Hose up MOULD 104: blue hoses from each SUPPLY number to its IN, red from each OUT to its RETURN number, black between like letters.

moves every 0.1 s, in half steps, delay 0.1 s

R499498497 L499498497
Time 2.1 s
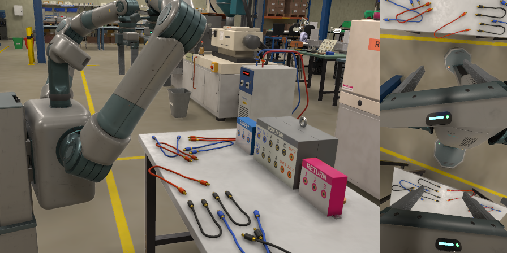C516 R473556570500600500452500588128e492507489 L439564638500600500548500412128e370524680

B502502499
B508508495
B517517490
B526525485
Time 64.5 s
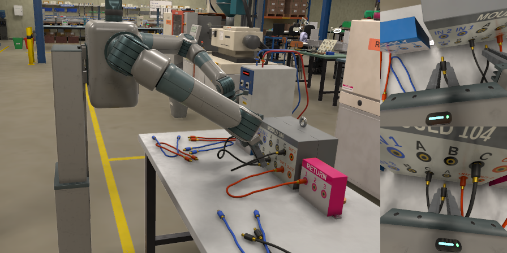C516 R587661652548587514528500404017e544586560 L564642695533594509529500404017e493539746

hold
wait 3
L499496498
L499496496
hold
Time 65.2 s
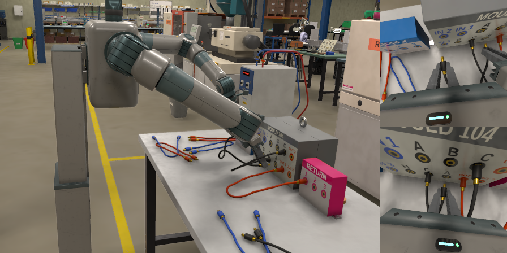C516 R587661652548587514528500404017e544586560 L564642695533594509529500404017e493539746

hold
hold
R515498500
R528498504
R532498505e508486517
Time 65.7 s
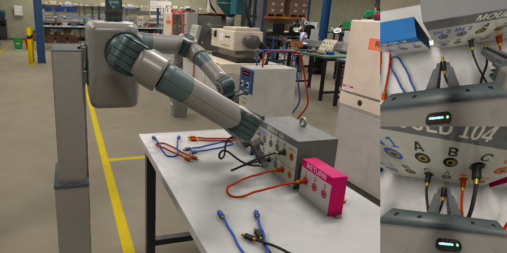C516 R588661653548587514528500404017e544586560 L564641694533594509529500404017e494539746

R525498505
R520496504501498498500
R518496503
R512496501
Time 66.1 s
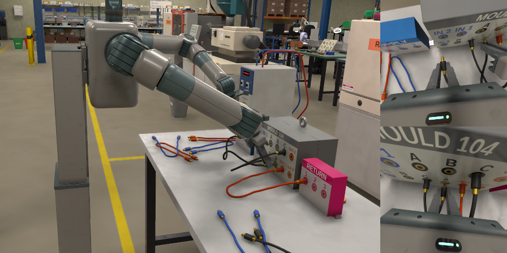C516 R594661654548587514529500404017e545584562 L564641695533594509529500404017e494539746

hold
hold
hold
R515498505
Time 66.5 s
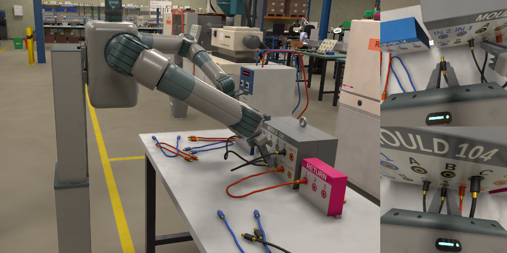C516 R594661654548587514529500404017e545584563 L564641694533594509529500404017e494539746

R529498509
R540498512
R546498514 L498500499
R549498512
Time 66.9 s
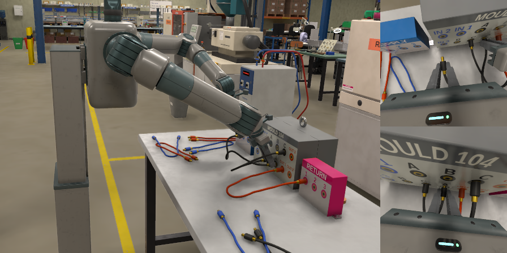C516 R597661655546588513529500404017e545583565 L563641694533594510529500404017e494539746

hold
R526498505
R512498501
R501498498502500492500
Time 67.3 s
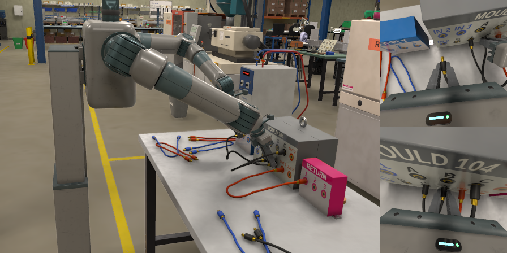C516 R597661655546588513529500404017e545583566 L564641694533594509529500404017e494539746

R492498498
R492498498
hold
hold
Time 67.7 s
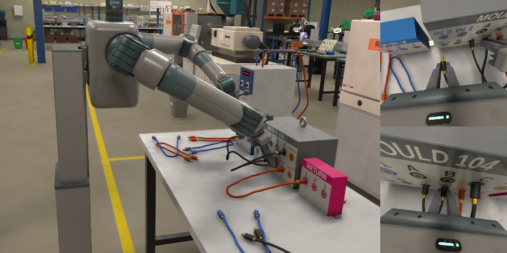C516 R597661655548587514529500404017e545584564 L565642695533594509529500404017e494539746

hold
hold
hold
R496498499500500500515 L497496497502502501500
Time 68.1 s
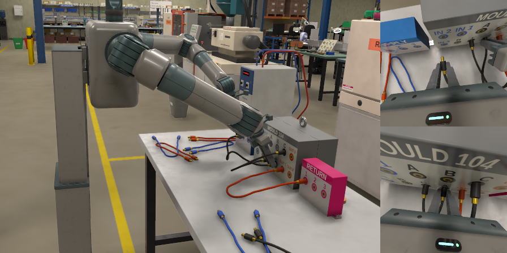C516 R597661655548587514529500404017e545584564 L564642695533594509529500404017e494539746

R499496498
R501488498
R501476498
R492452498 L498498499
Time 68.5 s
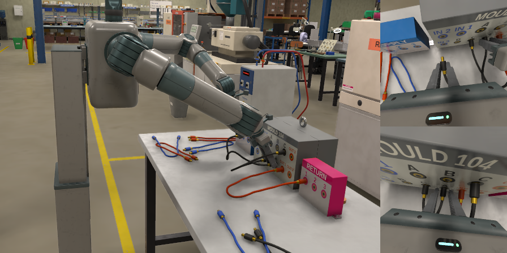C516 R597660655548587514529500404032e545583564 L564641694533594510528500404017e494539746

R485430495 L498498499500500500500
R476410491
R469402487e521454477
R464400479
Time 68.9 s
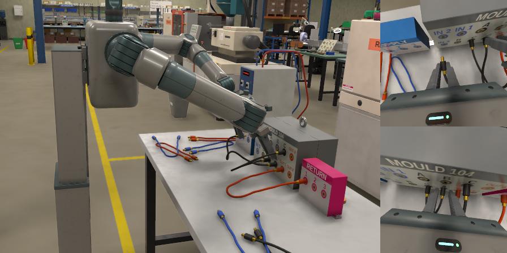C516 R593646654548587514529500404032e548578560 L564642694533594510529500404017e494539746

R469406464500500500500 L497496495
R478428435 L504498480
R489450405 L514498460
R500474379 L528498425
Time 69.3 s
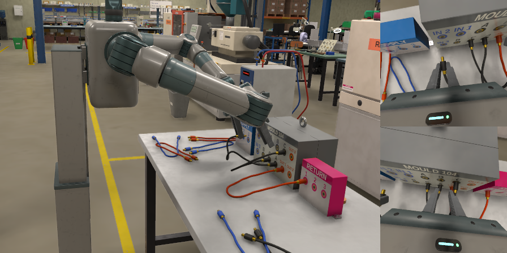C516 R589633645548586514529500404032e551571550 L565642692533594510529500404017e496539744

R507488362 L541496395
R508496359e480482371 L554494380
R509498365e476480378 L560494380
R505498393e476482403 L559494407
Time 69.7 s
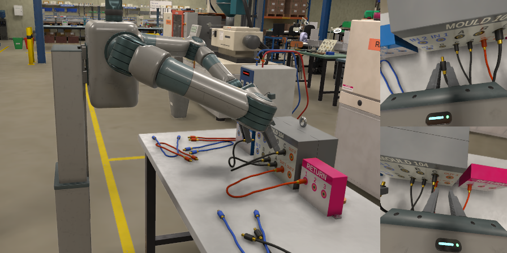C516 R591631621548586514529500404032e548568527 L574641674532594510529501404017e507541729

R501500425e482488434 L554496437
R499498462 L540498472
L525500493
hold
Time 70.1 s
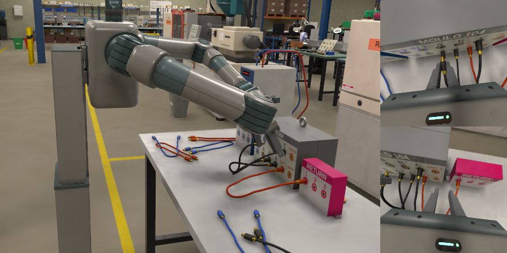C516 R592632611548587515529500404032e545566518 L582641666533594510529501404017e512543720

R498498501
hold
hold
hold
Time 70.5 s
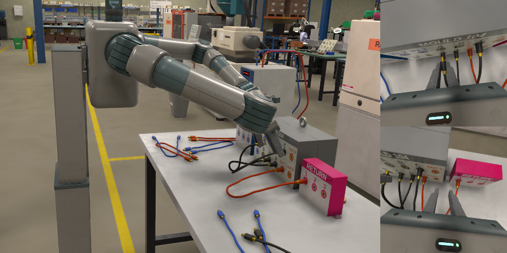C516 R592632611548587514529500404032e545566518 L583641666533594510528500404017e512543720

hold
hold
L497498503
hold
hold
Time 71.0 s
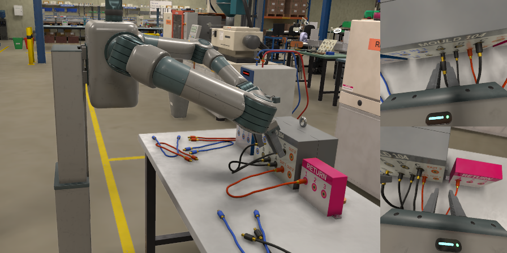C516 R592632611548587514529500404032e545566518 L583641666533594510528500404017e512543720

hold
L511498505
L522498509499500498500
L528498510
L522498509
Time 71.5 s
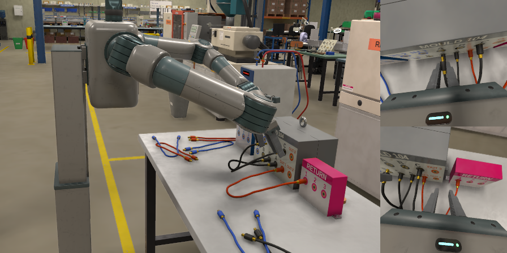C516 R592632611548587514529500404032e545566518 L586642667533594510529500404017e512543719

L519496508501500498500
L519496508
L524496509
L530496511
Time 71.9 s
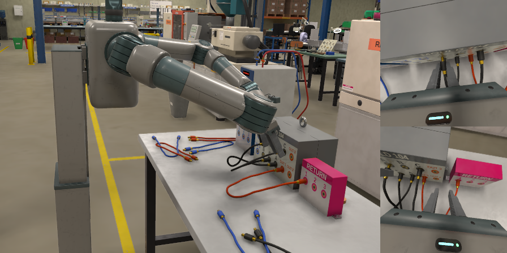C516 R592632611548587514529500404032e545566518 L590642668534593510528500404017e513544718

L538496513
L545496516
L545498516
hold
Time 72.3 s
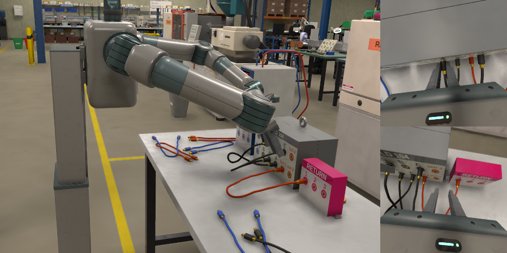C516 R591631611548586514529500404032e545567518 L592642669531595510529500404017e514545715

L522498509
L508498507
L498496501
L490496499
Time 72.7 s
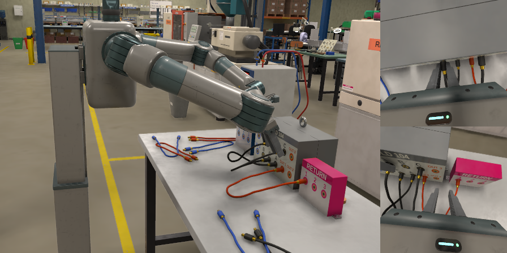C516 R592632611548587514529500404032e545567518 L592642669532594510528500404017e514545716

L490496499
hold
hold
hold
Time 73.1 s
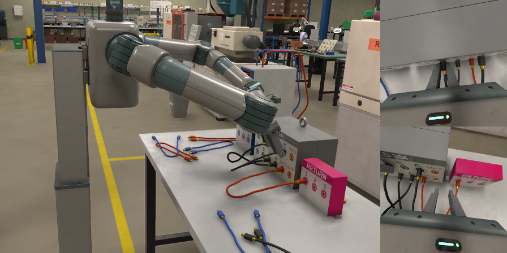C516 R592632611548587514529500404032e545566518 L592642669534594510528500404017e513544717

hold
hold
R491502483500490500500 L494496498500500500515
R482508461500476500500 L496496501
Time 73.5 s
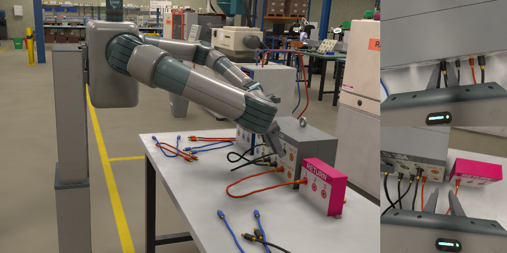C516 R592632611548587514529500404032e545566517 L592642669534593510528500404017e513544717

R468520426500454500500 L498486501
R459528398500436500500 L498476501
R454532382500426500500 L489464501499498502500
R452532381502424501500e419440365 L478454504498496506500
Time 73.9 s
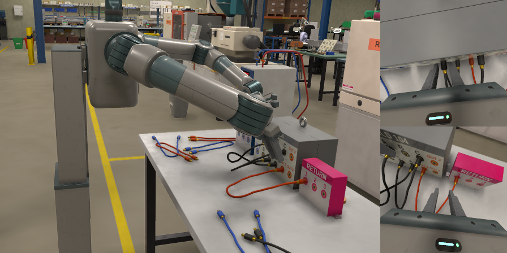C516 R587636598542587526554499416032e534562496 L592639669534593510528500404032e513542718

R453530390502428501500e428436391 L464456510497492512500
R459526400502436501500 L448466520493488517500
R463524408500440500500 L436478525492484521500
R464524410500442500497 L429488529491480524500
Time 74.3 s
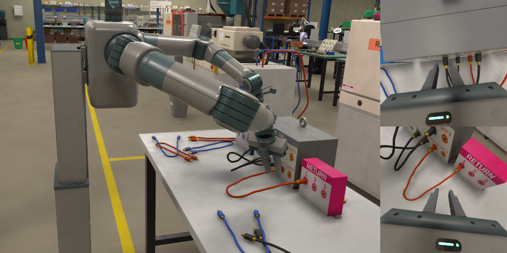C516 R579641579527587542584500445032e522552479 L586633670527596509533500406032e511538723

R465524413500444500497 L422494531488478528500e482494532
R465524413501444498500 L417500534487476530500
R463522414501444498500 L415504535485476531500
R460524409500440500500e469510478 L410510538482474532500
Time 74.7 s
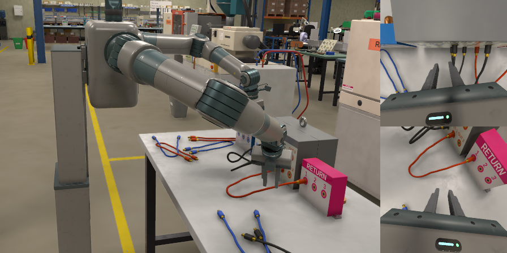C516 R573647561511587549598500480029e515549472 L571632677508600504547500412032e507537730

R457524404500434500500e470524483 L405516541480474534500
R454528395500428500500e474530488 L395522544477470535497
R450532381500420500500 L383528549472468538500
R446536371500416500500 L376532553468464538500
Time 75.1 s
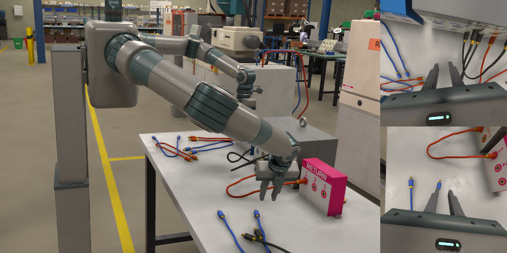C516 R566652543490587549598500520029e509553469 L554636684488599491562500421029e498541741

R445536369500414500500 L374536552464464537500
R450532381500422500500 L386534548467468534500
R459526405500438500500 L411524538474474526500
R471518435500456500500 L440516526482482518500
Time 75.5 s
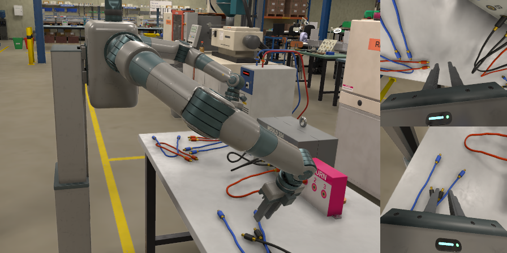C516 R558657524471586541581499558029e509556469 L536641691474592470575500434029e483550754

R484510464 L467506513
hold
L496500501498500501500
hold
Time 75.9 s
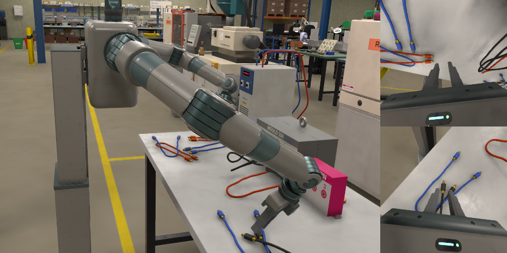C516 R556659517465586537572499569029e510556470 L531643694471588463579500438029e480552756

L498500501
hold
hold
hold
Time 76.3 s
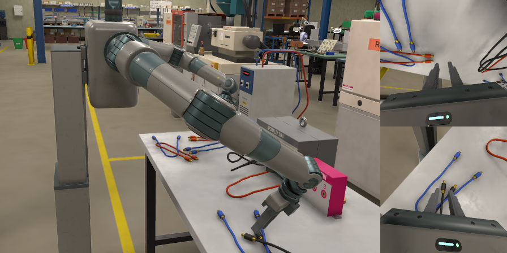C516 R556659517465586537572500569029e510556470 L531643694471588463579500438029e480552756

R497498503 L498498501
hold
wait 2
R486510511498498499500
R475522520498496499500
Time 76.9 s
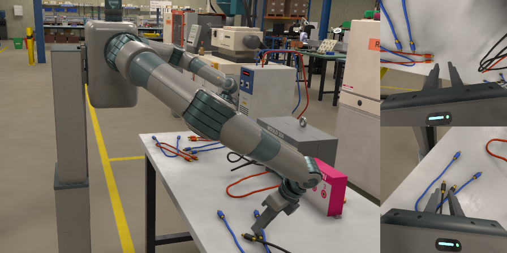C516 R556659518465586537572500569029e510556470 L531643694471588463579500438029e480552756

R469542528498494499500
R469554528
R477554520
R486544511
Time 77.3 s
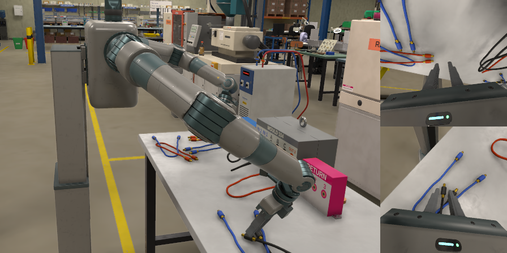C516 R551667522464587535570500571029e511560471 L531643694471588463579500438029e480552756

R495524503
R498510501500500500471
R499500502
hold
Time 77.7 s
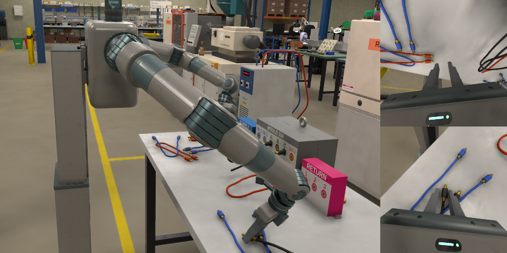C516 R550672522464587535570500571017e511562473 L531643694471588463579500438029e480552756

hold
R499498502
hold
hold
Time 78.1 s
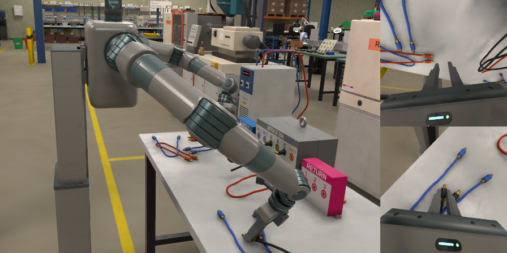C516 R551672523464587535570500571017e511562473 L531643694471588463579500438029e480552756

hold
hold
R498486501
R499472502
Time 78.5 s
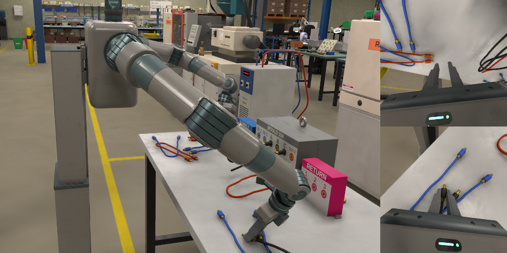C516 R551671523464587535570500571017e511562473 L531643694471588463579500438029e480552756

R504444501
R510418503
R520390502500502500500
R532370503500504500500e501450488
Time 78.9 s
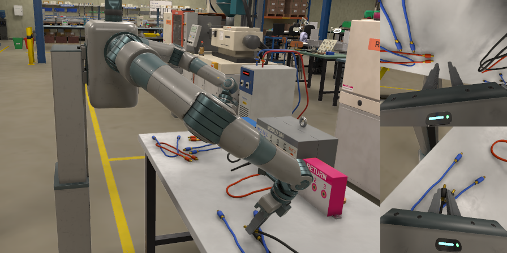C516 R553657523465587535570500571017e509556470 L531643694471588463579500438029e480552756

R544356505500510500500
R555350506500518500500
R559350505500524500500
R559350505499530502500
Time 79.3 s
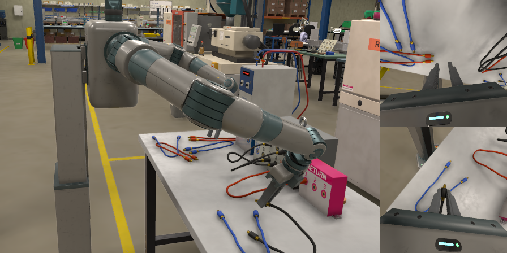C516 R562635523468587538576500564017e508548467 L531643694471588463579500438029e480552756

R561350506500534500500
R561350506500536500500
R563350506500538500500
R562352508500536500500
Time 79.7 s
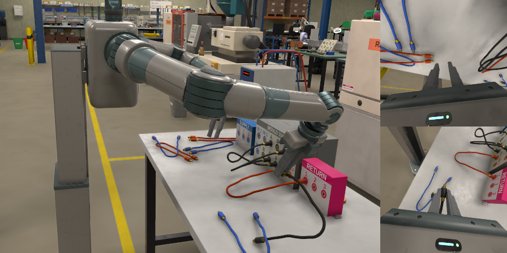C516 R573609524476587544588500547017e508542466 L531643694471588463579500438029e480552756

R561352512500538500500e525468514
R557354519500538500500e525462514
R548358535500542500500e525466516 Le505496497
R536368554500544500500e523470513
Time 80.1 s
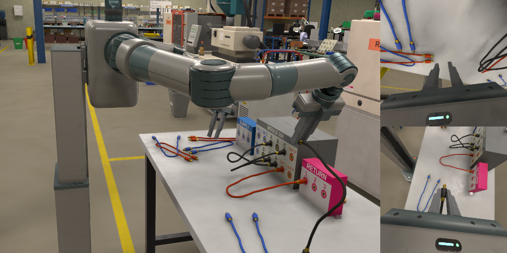C516 R585581528488587548598501522017e511536468 L531643694471588463579500438029e480552756

R519388583500546500500
R501412609500546500500
R482440630500544500500
R466462644501542498500
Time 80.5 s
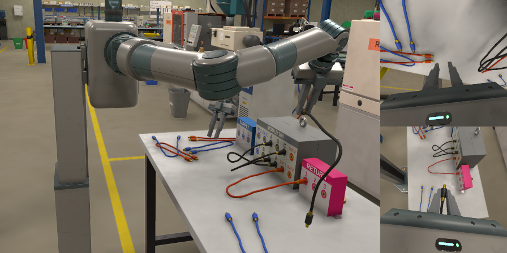C516 R586568543500587549600501498017e514532470 L531643694471588463579500438029e480551756

R456480650502540499500
R450490654504538499500
R448496656506538500500e544494536
R448498656506536500500e553490545
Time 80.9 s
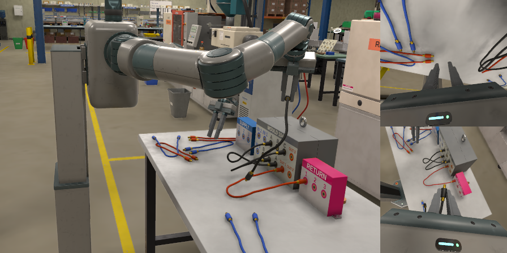C516 R577566573514586548596500472017e518531473 L531643694471588463579500438029e480551756

R446500655507536498500
R446498655509536498500
R446498655511538497500
R446498655512538495500
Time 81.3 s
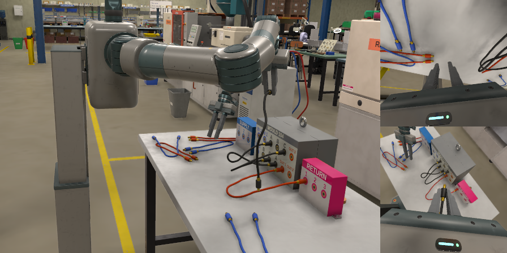C516 R570566596525584548589500454017e530529484 L531643694471588463579500438029e480551756

R446504653512538493500
R448508654511538493500e599490652
R449522650511538493500e595500674
R451536644511540491500e586516688
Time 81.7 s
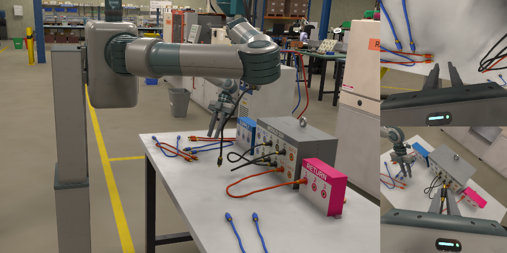C516 R562568622539580546576500435017e547528509 L531643694471588463579500438029e480551756

R451558636512540489500e571540698 Le503506497
R457576625514538487500e552562699 L499498498e503504497
R461588610516532480500e530586682 L502502486
R466594594519526477500e511602653 L507510471498500501500
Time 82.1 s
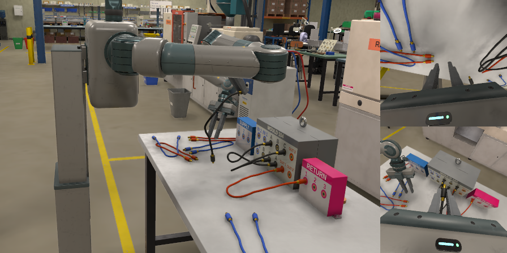C516 R555580645555573541560499420017e557537543 L531643694471588463579500438029e480551756

R470588573516518480500e499596616 L514522446494500505500
R478576554510510488500 L520532425492500506500
R486554533504506495500 L523540415492500506500
R490534518 L522544419492500506500
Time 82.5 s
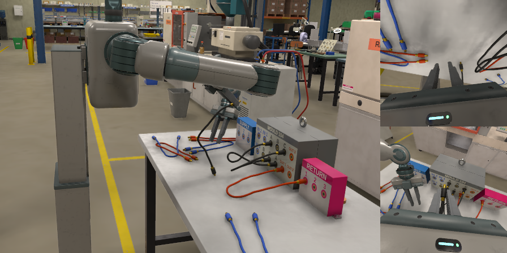C516 R551594656565565540553500415017e556551561 L534648683468585459579500438029e487557749

R494516507 L516538440494500505500
L508530461
hold
hold
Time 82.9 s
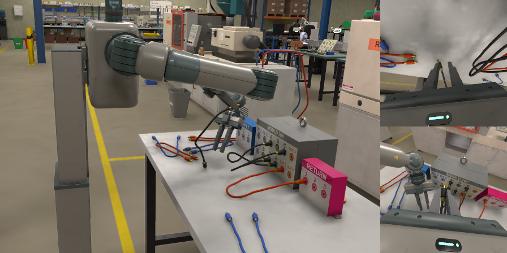C516 R550596658565564540553500415017e556553563 L536654675466584457579500438029e491563743

L499500498
hold
hold
hold
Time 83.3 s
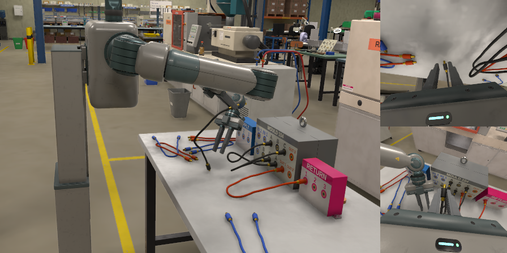C516 R550596658565565540553500415017e556553563 L536655675466584457579500438029e492563743

R499498498
R499498496 L499498498
R500498494 L501498498
hold
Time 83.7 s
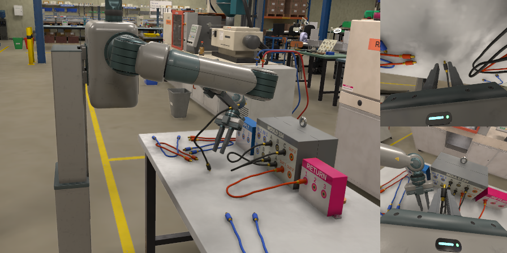C516 R550596657565565540553500415017e556553562 L537655675466584457579500438029e492563742

hold
L499498498
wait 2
L486504483498494501500
L472510467494488505500
